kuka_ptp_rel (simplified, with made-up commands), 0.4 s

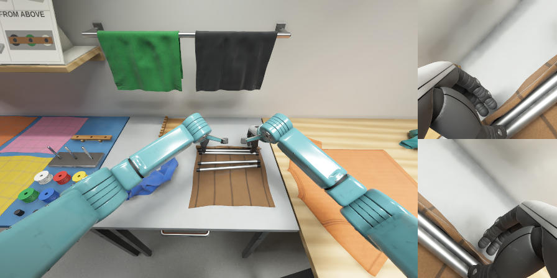R joints 55 24 -44 84 22 -73 39, 636 -176 789, 1 0 -100, 100 0 1, 26, tips 15 26 125, 21 67 126, 4 67 125. L joints 64 4 -58 69 16 -75 52, 638 20 789, 1 0 -100, -100 1 -1, 25, tips 15 -27 124, 21 -67 126, 4 -67 125. Torso joints 233. Base. Head 0 45. Camera 180 0 1290, 71 0 -71, 0 -100 0

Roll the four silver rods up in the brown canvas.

R: PTP_REL {A1 2.68, A2 -2.33, A3 0.06, A4 -6.55, A5 0.64, A6 2.49, A7 -2.34}
R: GRIP(25.3)
R: SET_thumb({thumb_x 0.5, thumb_y 0.1, thumb_z -0.9})
L: PTP_REL {A1 2.36, A2 -2.49, A3 0.78, A4 -7.67, A5 0.95, A6 3.82, A7 -2.37}
L: GRIP(24.7)
